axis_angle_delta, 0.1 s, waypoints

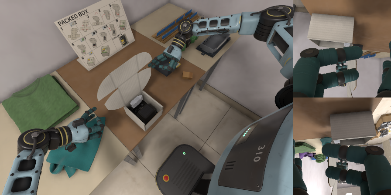R 496 -183 144, -6 77 -64, -100 0 10, 44, tips 19 -76 127, 19 -16 106, -19 -16 106, -19 -75 127. L 503 185 143, -9 -77 -64, 99 -3 -10, 43, tips 19 75 127, 19 16 106, -19 16 106, -19 76 127. Base. Camera 242 188 654, 36 -36 -86, -73 -68 -2

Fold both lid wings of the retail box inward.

right position: 5.8 2.6 -1.0; rotation: -0.02 0.48 -0.87 1.0; gripper: 4.4; thumb: 0.0 0.1 -0.1; index: 0.0 0.0 0.0; middle: 0.0 0.0 0.0; ring: 0.0 0.0 0.0
left position: 5.6 -3.0 -1.0; rotation: 0.32 0.31 0.90 1.2; gripper: 4.3; thumb: 0.0 0.1 0.0; index: 0.0 0.0 0.1; middle: 0.0 0.0 0.0; ring: 0.0 0.0 0.0
base: 0.0 0.0 0.0
